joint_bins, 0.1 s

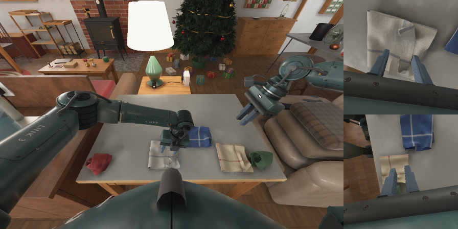R joints 112 65 -117 105 -65 71 -62, 431 -264 970, -3 34 -94, 100 9 0, 18. L joints 78 6 -106 86 -103 87 85, 401 13 796, 0 26 -97, 1 -97 -26, 48. Torso joints 389. Base. Head 0 45. Camera 111 0 1319, 71 0 -71, 0 -100 0

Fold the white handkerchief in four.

128 128 128 128 128 128 128 41 127 132 130 131 127 123 128 163 128 128 128 128 128 128
